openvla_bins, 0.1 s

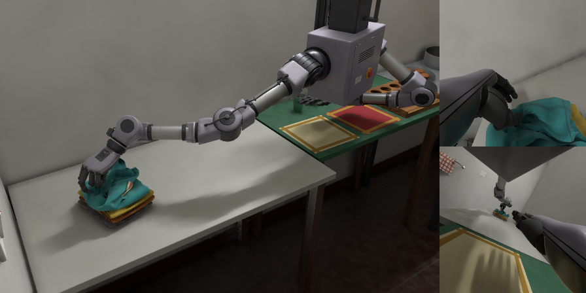R 427 -134 1818, -45 89 10, -77 -34 -55, 29, tips 55 104 74, 30 143 97, 5 154 102, -20 144 98, -44 122 85. L -407 127 1312, -22 89 40, 65 -17 74, 30, tips 15 -24 124, 22 -69 126, 5 -69 125, -11 -40 66, -27 -38 60. Base. Camera 1703, -2 -85 -52

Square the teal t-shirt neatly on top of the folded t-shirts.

128 128 128 128 128 128 77 128 128 128 128 128 128 128 128 128 128 128 128 128 128 128 128 130 129 128 128 128 80 128 128 128 128 128 128 128 128 128 128 128 128 128 128 128 128 128 128
